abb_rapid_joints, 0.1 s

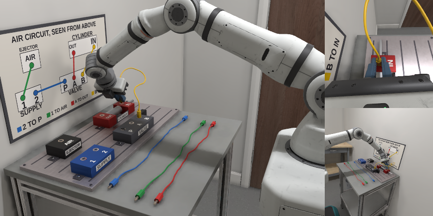R joints 4 62 63 -50 59 108, 767 -200 69, 5 -67 -74, -99 -10 2, 12. Torso joints 544. Base. Camera 110 782 495, 41 -84 -37, -90 -43 -1
MoveAbsJ [4.2,62.3,62.7,-50.3,59.3,108.2], vmax, fine, tool0;
g_MoveTo 12.4;
Set_torso [543.7];
Set_base [0.0,0.0,0.0];

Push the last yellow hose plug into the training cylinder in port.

MoveAbsJ [4.2,63.6,62.0,-50.5,58.9,108.6], vmax, fine, tool0;
g_MoveTo 0.2;
Set_base [0.2,0.0,0.0];
